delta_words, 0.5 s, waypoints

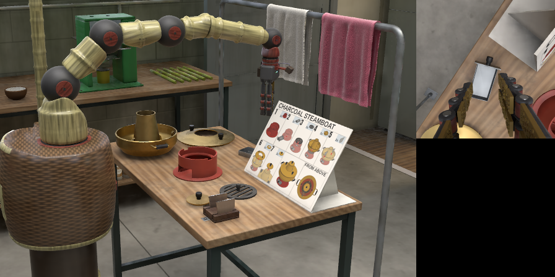R 241 627 2273, 0 100 -1, -42 -1 -91, 40. Base. Camera 1620, 0 31 95, 100 0 0

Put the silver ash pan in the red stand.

R left 1 down 121 B500500500
